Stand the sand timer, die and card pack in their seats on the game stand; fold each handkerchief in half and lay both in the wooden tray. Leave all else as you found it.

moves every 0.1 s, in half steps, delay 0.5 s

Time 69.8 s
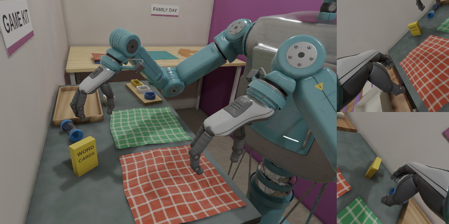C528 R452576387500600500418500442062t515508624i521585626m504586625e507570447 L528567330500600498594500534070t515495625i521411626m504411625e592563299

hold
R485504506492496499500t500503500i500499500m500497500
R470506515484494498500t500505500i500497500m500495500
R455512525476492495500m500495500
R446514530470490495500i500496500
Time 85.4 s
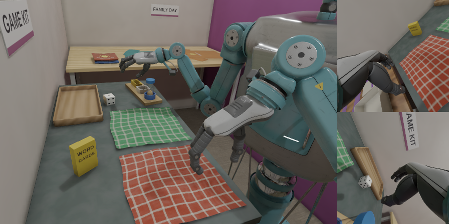C528 R463570472443576531419456460062t515508625i521585626m504585625e553596457 L528567330500600498594500534070t515495625i521411626m504411625e592563299

R476506495483532492500
R476506495483532492500
R476510495483530492500
R476510495483530492500
R476510495483532490500e460480477
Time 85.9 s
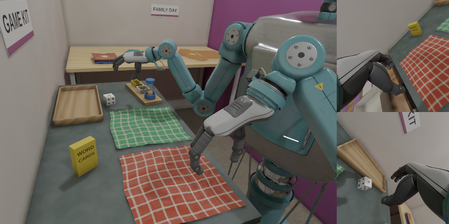C528 R456572470459585531409458494062t515508625i521585626m504585625e543594454 L528567330500600498594500534070t515495625i521411626m504411625e592563299

R478510496483532490500e460480481
R478510498483532492500
R478512496483532492500
R480512496483532492500
R480514498483530492500
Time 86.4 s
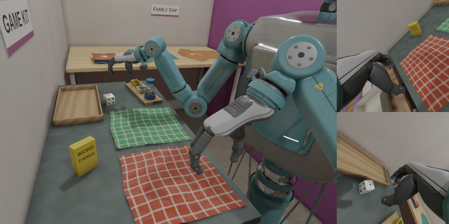C528 R451575469474593527409467527062t515508625i521585626m504585625e532590444 L528567330500600498594500534070t515495625i521411626m504411625e592563299

R480518498483530492500
R476526497483532492500
R476534497483530492500
R480536498485526494500
R488532499489520495500e491492505
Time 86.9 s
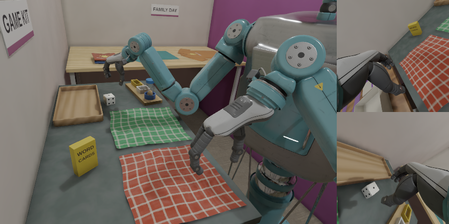C528 R446578468489598516420481557062t515508625i521585626m504585625e522584437 L528567330500600498594500534070t515495625i521411626m504411625e592563299

R494522499494512497500
R498512502498506500500
R500506500498502500500
hold
hold
